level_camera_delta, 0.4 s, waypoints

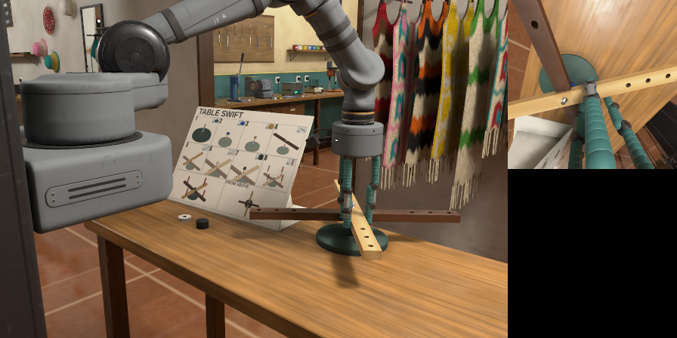R 207 320 878, 0 100 1, 44 0 -90, 46. Base. Camera 400, 0 24 97, 100 1 0

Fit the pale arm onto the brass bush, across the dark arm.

R499504499500500500491
